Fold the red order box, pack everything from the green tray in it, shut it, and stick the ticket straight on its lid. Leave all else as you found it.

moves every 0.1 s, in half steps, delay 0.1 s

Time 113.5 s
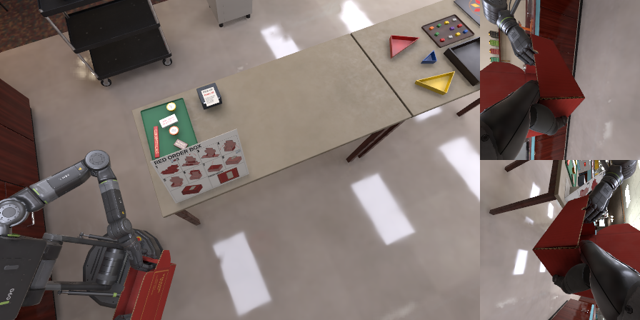C569 R386795181559580489518500598004t514537624i521556624m504556624r488558621l473557609e303752105 L396795242561579490516501599005t513465624i521445625m504444624r488443622l472443609e339751340

hold
R497498501
B498502499
B495505498
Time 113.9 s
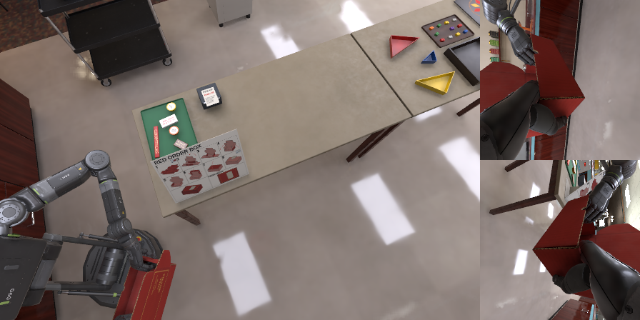C569 R386795181559580489518500598004t514537624i521556624m504556624r488558621l473557609e303752106 L396795242561579490516501599005t513465624i521445625m504444624r488443622l472443609e339751340

B493509497
B490512496
L497498505 B487515495
B485518494
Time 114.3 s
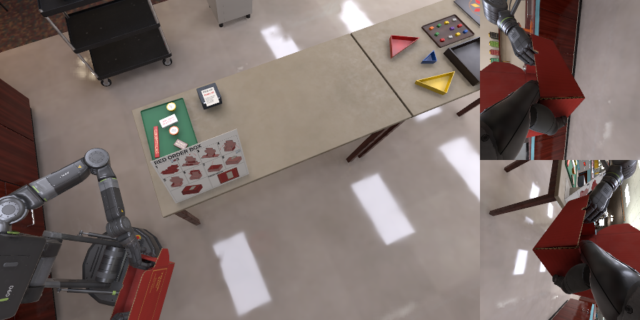C569 R383795184559580489519500598004t514537624i521556624m504556624r488558621l473557609e298751111 L393795246560579489517500599005t513465624i521445625m504444624r488443622l472443609e337751345

B483521493
B480524492
B477527491
B475529490
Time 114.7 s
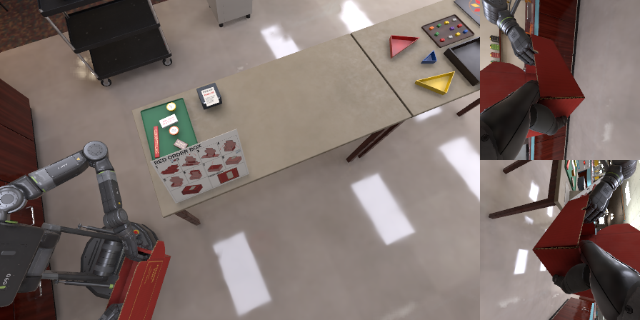C569 R376795193558580487521500598004t514537624i521556624m504557624r488558621l473557609e288752122 L387795254560579488519500598005t513465624i521445625m504444624r488443622l472443609e333751356

B473532489
B471535488
B469537487
B467539487
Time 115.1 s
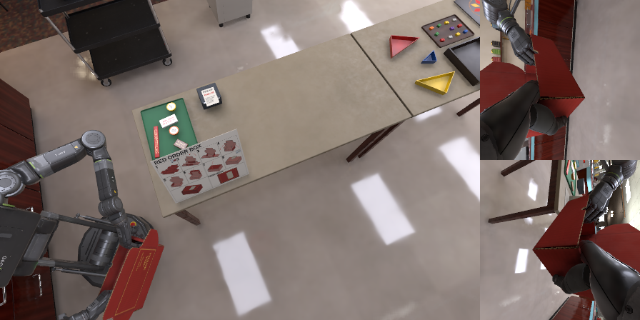C569 R364795206558580485525500597004t514537624i521556624m504557624r488558621l473557609e275752139 L378795267560579486522500597005t513465624i521445625m504444624r488443622l472443609e328751370

B465542486
B463544485
B462546484
B460548483
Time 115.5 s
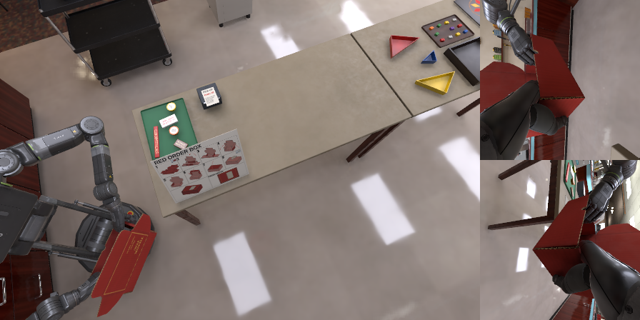C569 R351795224557580483529500596004t514537624i521556624m504557624r488558621l473557609e258752161 L368795283559579483527500596005t513465624i521445625m504444624r488443622l472443609e322751390

B459550483
B457552483
B457552483
B455554481
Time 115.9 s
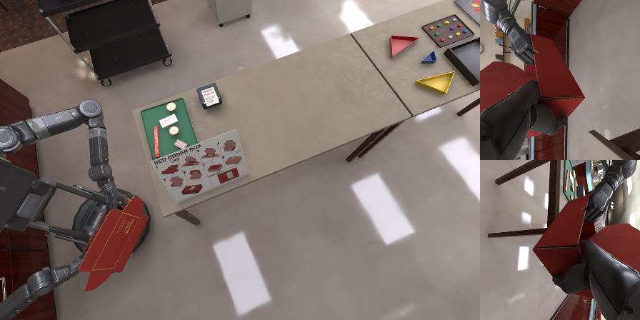C569 R337795245556580480534500594004t514537624i521556624m504557624r488558621l473557609e240752187 L357795304558579480532500595005t513465624i521445625m504444624r488443622l472443609e316751413

B455555481
B454556481
B454556481
B453557481
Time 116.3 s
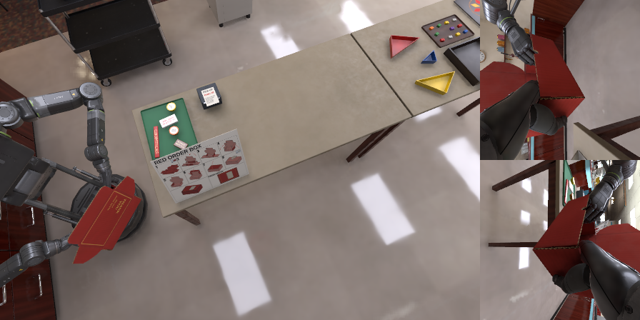C569 R322795269555580477540500592004t514537624i521556624m504557624r488558621l473557609e222752217 L345795327557579477537500593005t513465624i521445625m504444624r488443622l472443609e312751438

Lr500503499 B452558481
B452557480
B453557480
B453558480
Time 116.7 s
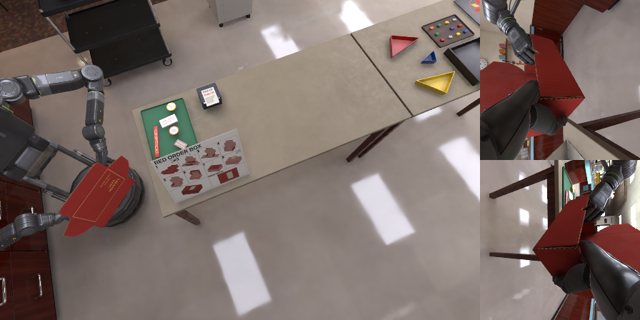C569 R308795295553580473545500589004t514537624i521556624m504557624r488558621l473557609e206752250 L335795351555579473543501590005t513465624i521445625m504444624r487443622l472443609e308751464

B453557481
B453557481
B453556481
B454556481
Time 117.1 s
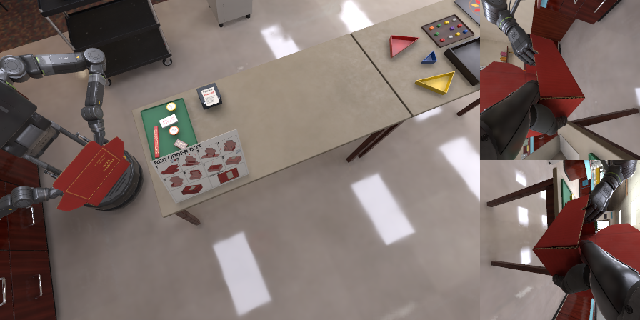C569 R297795321552580470550500586004t514537624i521556624m504557624r488558621l473557609e191752282 L326795376554579470548500588005t513465624i521445625m504444624r487443622l472443609e306751490

B456554482
B456553482
B457551482
B459550483
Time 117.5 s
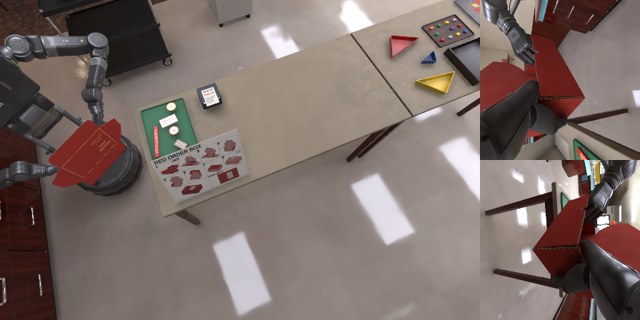C569 R287795347550580467555500583004t514537624i521556624m504557624r488558621l473557609e179752313 L320795400552579467553501585005t513465624i521445625m504444624r487443622l472443609e306751515

B460549484
R500498500 B461547484
B463544485
B465542486
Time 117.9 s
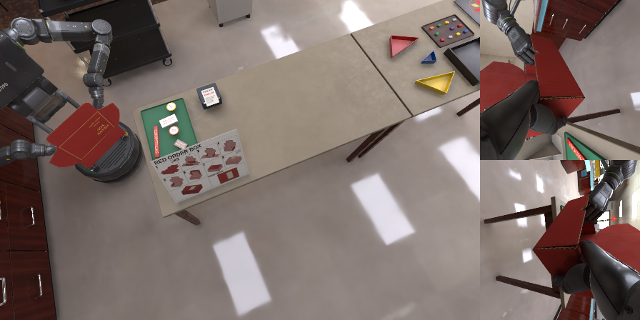C569 R279795371548580465559500581004t514537624i521556624m504557624r488558621l473557609e171752342 L315795422550579464557501582005t513465624i521445625m504444624r487443622l472443609e307751537

B467539486
B468538487
B471535488
B473533489
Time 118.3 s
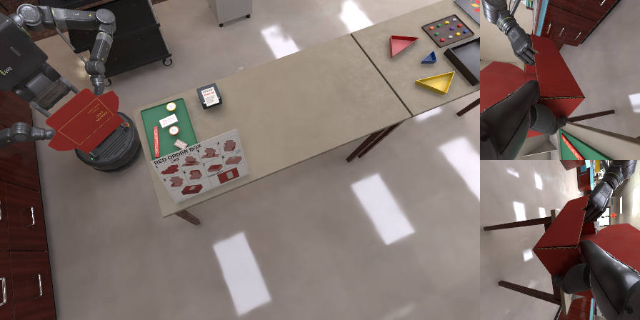C569 R274795390547580463562500578004t514537624i521556624m504557624r488558621l473557609e164752365 L311795439549579462560501580005t513465624i521445625m504444624r487443622l472443609e308751554

Rt501517494i500491496 B475529490
B477527491
B480525492
B482522493
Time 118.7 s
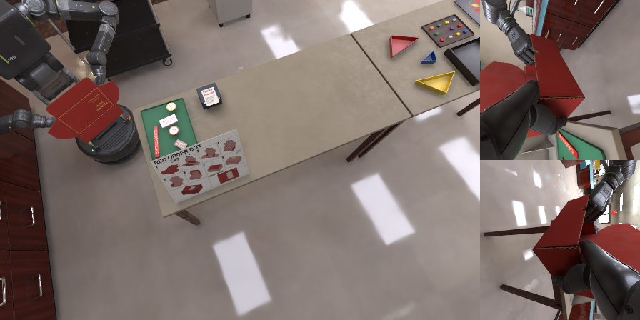C569 R271795405546580461565500576004t514537624i521556624m504557624r488558621l473557609e161752382 L309795453548579461563501578005t513465624i521445625m504444624r487443622l472443609e310751567

B485518493
B487515494
B490512496
Lt500488496m501501500l501501500 B492509497
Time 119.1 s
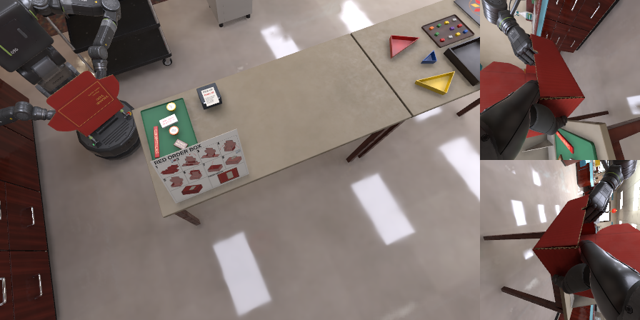C569 R269795413545580460566500575004t514537624i521556624m504557624r488558621l473557609e158752391 L309795461547579460564501577005t513465624i521445625m504444624r487443622l472443609e311751574

B495506498
hold
B500502500
Ll499500500 B502505499
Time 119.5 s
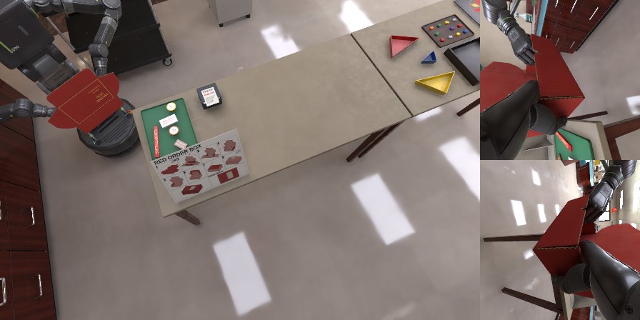C569 R268795416545580460567500575004t514537624i521556624m504557624r488558621l473557609e158752394 L308795463547579460565501576005t513465624i521445625m505444625r487443622l473443609e311751576

Rt502518493i499490496m500495498r500499500 B505509497
B507513496
B509518495
B512523493
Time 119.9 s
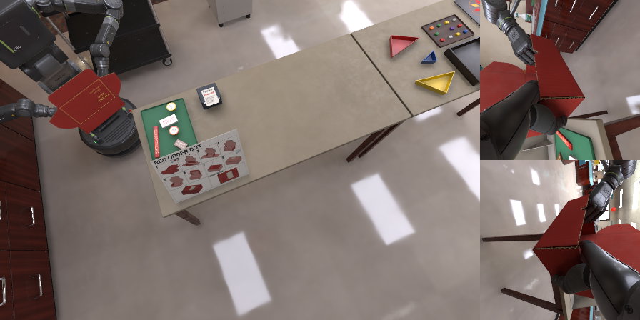C569 R272795417544580460567500574004t514537624i521556624m504556624r488558621l473557609e163752397 L312795463546579460565500576005t513465624i521445625m505444625r487443622l472443609e318751577

B514527492
B516531491
B518534490
B520537489
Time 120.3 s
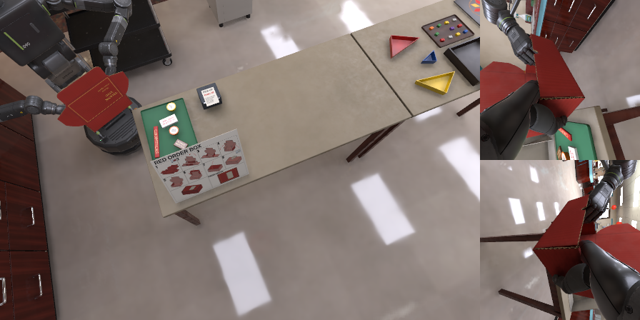C569 R283795420543580459569500572004t514537624i521556624m504556624r488557621l473557609e173752403 L324795466545579458567500574005t513465624i521445625m505444625r487443622l472443609e333751579

B522542488
B524545487
B526547486
B527550485
